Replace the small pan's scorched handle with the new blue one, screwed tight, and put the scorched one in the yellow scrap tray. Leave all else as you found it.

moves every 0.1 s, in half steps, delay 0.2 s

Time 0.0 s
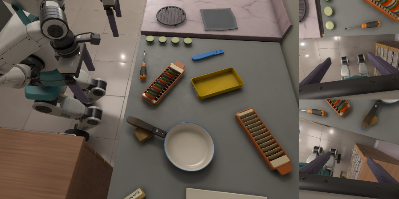C560 R439645350500600499498499400128e373607330 L457654441500600500497500400128e406601494

hold
B502500497
B507500488
B514500475
B521499463
R500502498 B527499452
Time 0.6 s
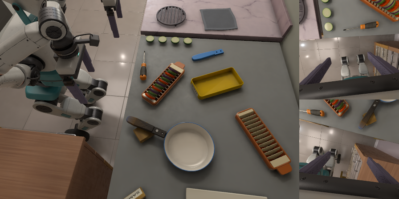C560 R438645347500600499495499400128e372607329 L458654438500600500495500400128e408601493

L500500496 B533498443
R500500498 B537498436
R500500498 B540498430
B542497426
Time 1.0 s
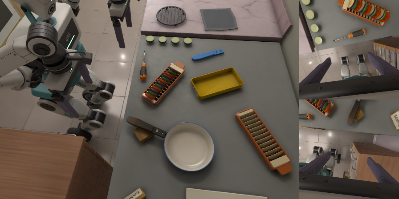C560 R435645333500600499480499402128e368607325 L469654419500600500480500402128e426601483

B543497424
B543497425
B541497427
L500500500 B538497432
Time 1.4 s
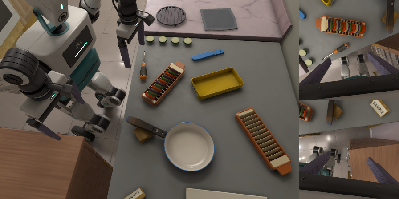C560 R427645313500600499458499409128e360607321 L480654389500600500458500409128e452601462

B535498439
B530498447
B525499456
B519499467
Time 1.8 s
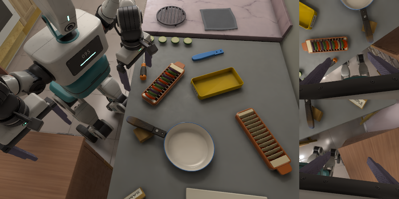C560 R416645297500600500441500420128e351607319 L484655361500600500441500420128e471601437

L500500502 B512500479
R502500502 L502500502 B505500491
R502498502 L502498504
hold
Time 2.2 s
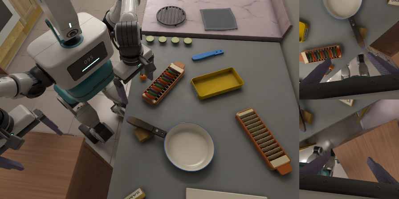C560 R411645290500600500434500425128e347607318 L483655349500600500434500425128e479601423

hold
hold
L500506512500496500496
L502512528502490500486
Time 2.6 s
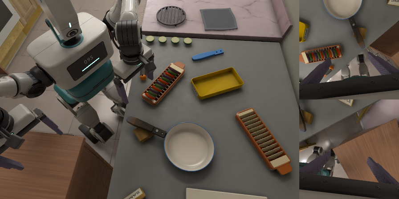C560 R411645291500600499434499425128e347607318 L484654349500600500434500425128e479601423

L502520550504482500500e524490546
L501528568504476500474e533492562
L503534584506472500500e539496572
L503534590508470498479e543504574
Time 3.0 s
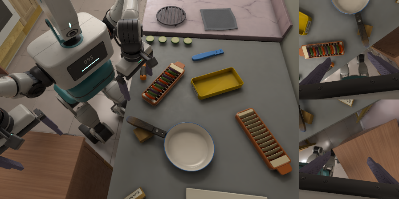C560 R411645291500600499434499425128e347607318 L484658357500600502442502419122e482600429

L501536592508468498500e547512572
L501538592506468498488e543516572
L503538592506468498500e539522570
L503538592508468498488e533524568
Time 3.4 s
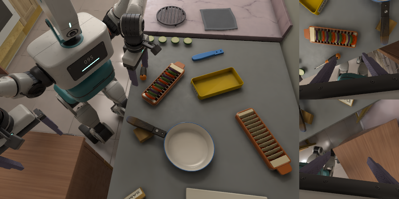C560 R411645291500600500434499425128e347607318 L484666377501600506462506408080e491600445

L503538592508468498500e531528566
L501536590508468498490e531532566
L501534586508470498500e531538560
L501530576508474496496e524534554
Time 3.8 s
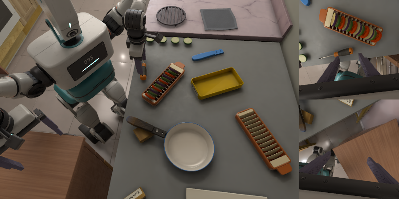C560 R411645291500600500434499425128e348607318 L485675397501599511486511402057e499606462

L503524556506480496500
L502514534504484498500
L500506516502474498500e508514510
L500500506500458494500e506508502
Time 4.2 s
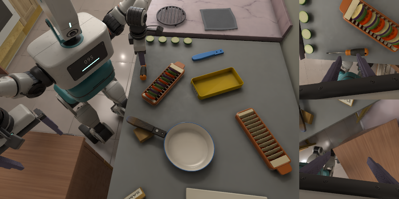C560 R411645291500600499434499425128e347607318 L485681412501599514504514401052e503613474

L500500502500434490500e502500498
L500500500500414486500
L500500498500404486500e498500498
L500500498500402486500e500502498
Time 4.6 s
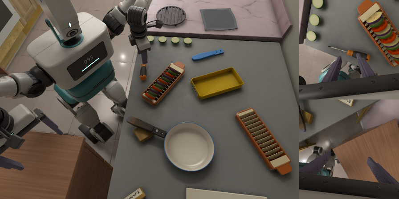C560 R411645291500600499434499425128e347607318 L485681413500599515544513411052e504614476

L500500500500402486500e502500500
L500500500500404484500e506504500
L500500500500424488500
L500500500500448492500
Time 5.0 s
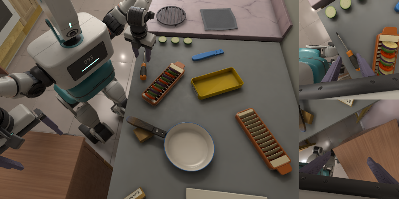C560 R411645291500600499434499425128e348607318 L485681413500599515593505464052e504614475

L500500500498472496500
hold
L500500500
hold
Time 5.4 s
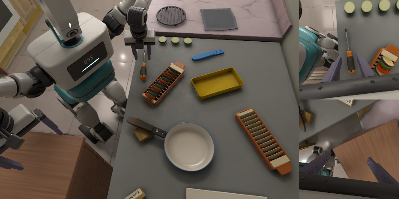C560 R411645291500600499434499425128e348607318 L485681413500599515600500497052e503613476

hold
hold
L500514502
L500532504
L500550504
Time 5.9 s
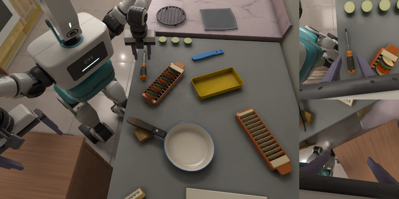C560 R411645291500600499434499425128e348607318 L485681413500599515600500497052e503614476

L500562504e522524492
L502560502e526530488
L502548502500500500500e522526490
L500532500
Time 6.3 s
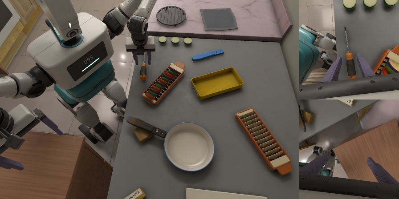C560 R411645291500600499434499425128e348607318 L485693414500599515600500497052e507617475

L498520500
L500510500
hold
hold
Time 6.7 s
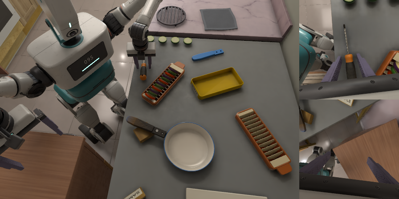C560 R411645291500600499434499425128e347607318 L485699414500599515600500497052e510621474

L500498500500500500460
L500500500500500500460
L500500500500500500460
hold
L500500500500500500460
L500500500500500500473
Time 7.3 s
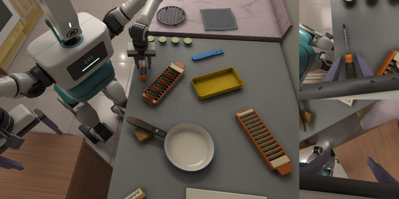C560 R411645291500600499434499425128e347607318 L485699414500599515600500497037e510621474

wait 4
R500498500 L500498500
R500490500e500490500 L500490500e498488500
R500478500e500478500 L500476500e500476500
R500466500e500466500 L500466500e500466498
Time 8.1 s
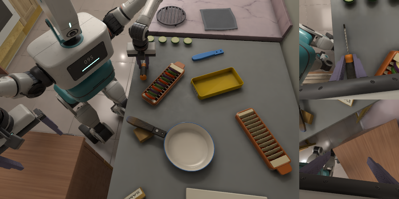C560 R411644291500600499434499425128e348607318 L485699414500599515600500497026e510621474

R500458500e502460500 L500458500e500460500
R500450500e504456502 L500448500e498456502
R500452500e504456502 L500450500e498456500
R500458502e500458500 L500458500e500458500
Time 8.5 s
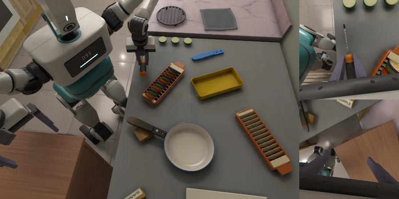C560 R411636291500600499434499425128e348600318 L485691414500599515600500497026e510614474

R500458500e500458500 L500458500e500458498
R500456500e500458500 L500456500e500458500
R500458500e500458500 L500456500e500458500
R500458500e500458500 L500458500e500458500
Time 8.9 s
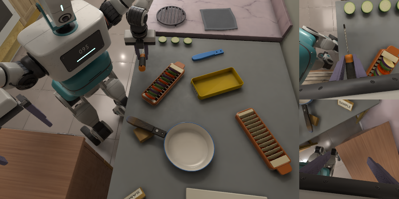C560 R411626291500600499434499425128e348590319 L485680414500599515600500497026e510605474

R500462500e498460500 L500462500e500458498
R500462500e498460500 L500462500e500460498
R498460500e498460500 L500460500e500460500
R500458500e500460500 L500458500e500460500
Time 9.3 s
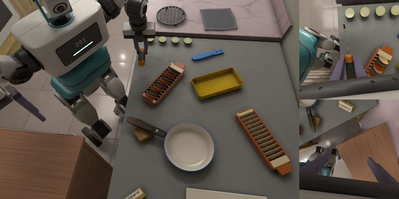C560 R411617291500600499434499425128e348581319 L485671414500599515600500497026e510595474

R500460500e500460500 L500460500e500460500
R500462500e500460500 L500460500e500460500
R500462500e500460500 L500460500e500460500
R500460500e500460500 L500460500e500460500
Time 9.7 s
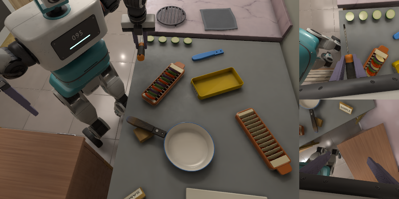C560 R411608291500600499434499425128e348572319 L485662414500599515600500497026e510586474

R500464500e498462500 L500464500e500460498
R500472500e496464498 L500472500e502462498
R500482500e494474496 L500482500e502472498
Le502488498
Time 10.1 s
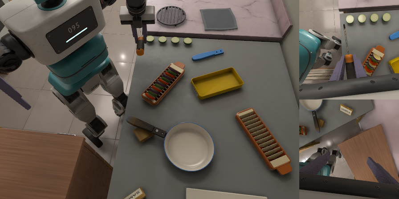C560 R411600291500600499434499425128e348563319 L485654414500599515600500497026e510577474

hold
hold
hold
hold
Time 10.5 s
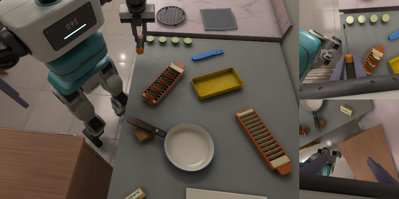C560 R411598291500600499434499425128e347560318 L485653414500599515600500497026e510574474

hold
R498498498500502498500
R496496498500506496500 L500498500
R492492496502512492500
R488488496504518486500
R484484494506522482500
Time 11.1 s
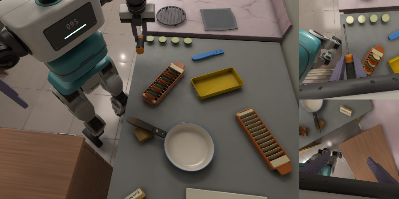C560 R411598291501600499432500427128e346560318 L485653414500599515600500497026e510574474

R480482492508526478500
R478480490510532474500
R476480490514536470500
R474478490518540466500
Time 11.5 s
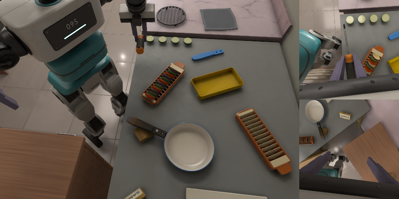C560 R407595289515599503422513439128e339564318 L485653414500599515600500497026e510574474

R472476490524542464500e444560489
R474476490530542462500e450570486
R474480486538544462500
R476486482546544462500
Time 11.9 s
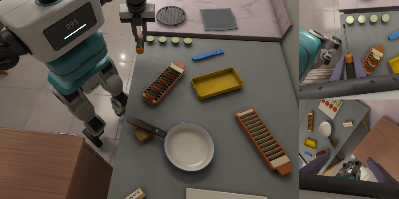C560 R402590287541591508415541468128e326575317 L485653414500599515600500497026e510574474

R478494478554544464500
R486508472562544471500e478590480
R498524464570542479500e490586480
R512540460578538487500e506580472
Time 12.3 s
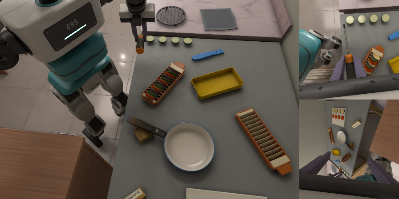C560 R397587283569570517428567515128e318593312 L485653414500599515600500497026e510574474

R526554460582534495500e516576468
R540562462582530505500e524568472
R554564470580526513500e534556470 Le498496498
R568564481576520517500e542550468
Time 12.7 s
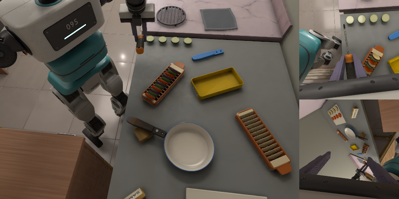C560 R399595275583548529448549570128e318612307 L485653414500599515600500497026e510574474

R580560491574516521500e552546466
R588558499572512525500e556536469
R594550507566510529500e560526471
R596544517560508533500e562516473
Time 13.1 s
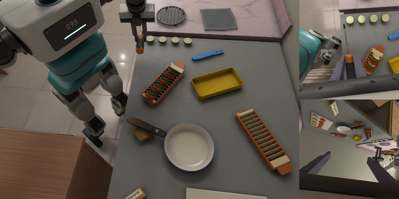C560 R413609270584537540459494591128e328623300 L485653414500599515600500497026e510574474

R598538527554506534500e564504473
R596534533550504536500e564498477
R592530537544506538500e564492479
R586526539536506540500e560488485
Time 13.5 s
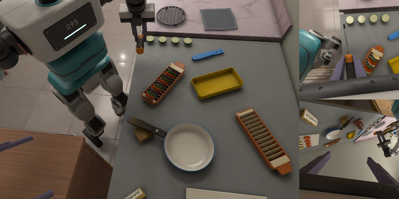C560 R435618274577535553472445578128e343627293 L485653414500599515600500497026e510574474

R578524541530506540500e558482487
R570520539524508538500e556480489
R562516537520508536500e550476492
R552516532516508532500e544476494
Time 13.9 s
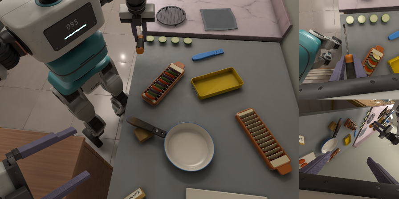C560 R454625283568541561496419559128e357625290 L485653414500599515600500497026e510574474

R546514528512508530500e536476498
R538510524508508526500e532476498
R530508520506508522500e528482500
R524508516504508518500e520484502
